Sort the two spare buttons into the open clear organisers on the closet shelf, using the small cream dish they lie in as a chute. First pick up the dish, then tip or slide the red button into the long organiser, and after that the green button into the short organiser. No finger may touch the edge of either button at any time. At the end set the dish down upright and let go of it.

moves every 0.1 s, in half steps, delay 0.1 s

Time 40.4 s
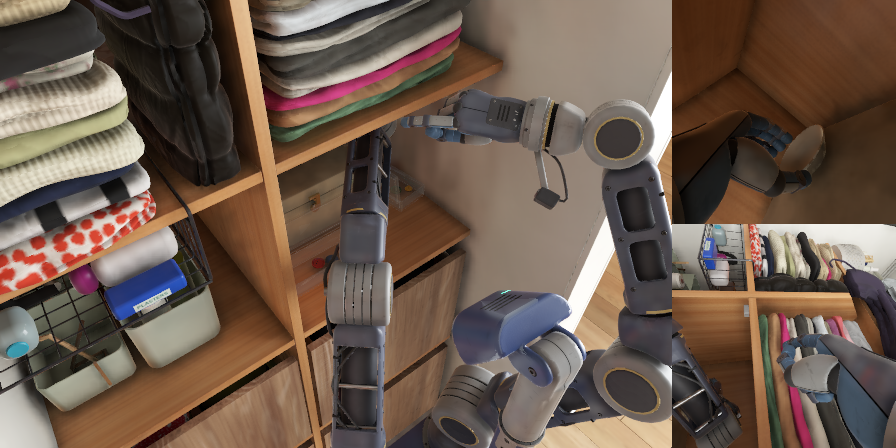C545 R529601394447555565420442485000t528565579i524592602m504534553r492532549e593657333 L469652459451586516584551481039t512486604i518435606m503434605r489434602e503660371

L564492501
L551496500
L532496500
L514498499
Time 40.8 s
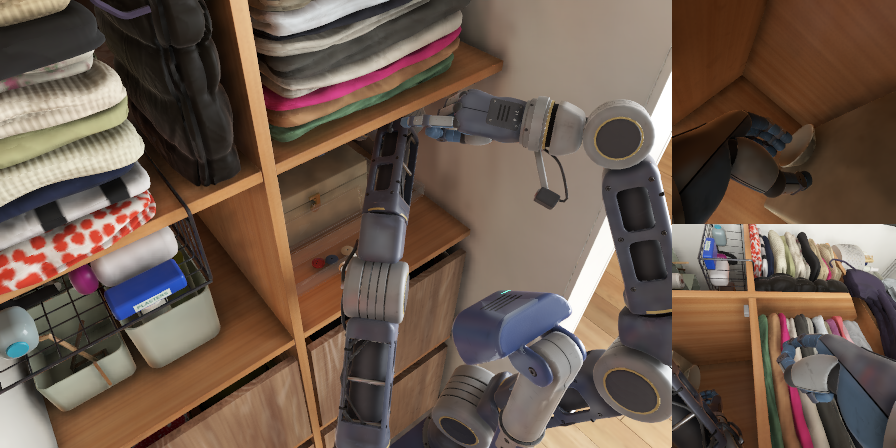C545 R529601394447555565420442485000t528565579i524592602m504534553r492532549e593657333 L479651460451586516584551481040t512487604i518435606m503434605r489434602e508663375

hold
hold
hold
L501498498
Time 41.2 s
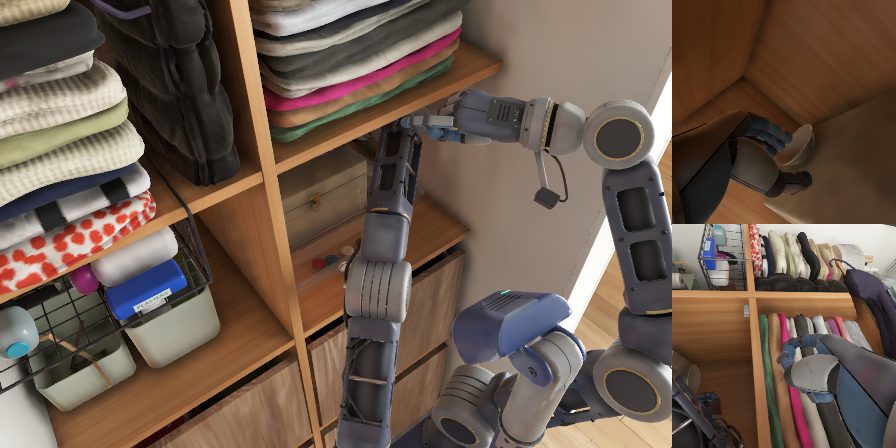C545 R529601394447555565420442485000t528565579i524592602m504534553r492532549e593657333 L480651460451586516584551481040t512487604i518435606m503434605r489434602e508664375

hold
hold
hold
hold
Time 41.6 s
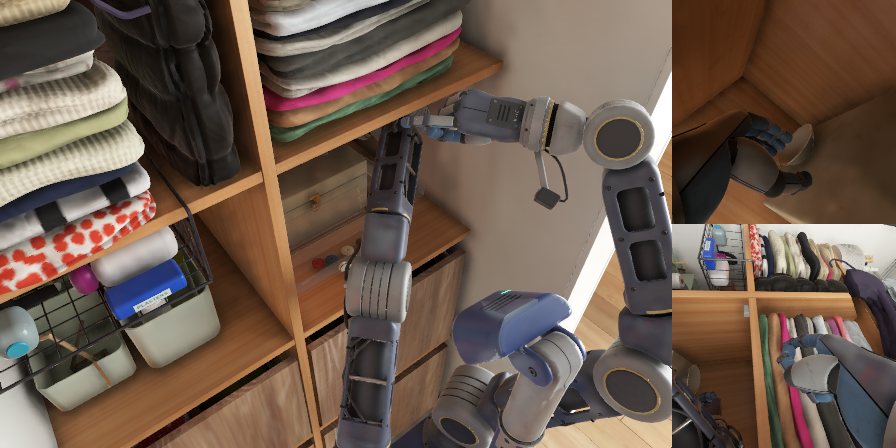C545 R529601394447555565420442485000t528565579i524592602m504534553r492532549e593657333 L480651460451586516584551481040t512487604i518435606m503434605r489434602e509664375

done
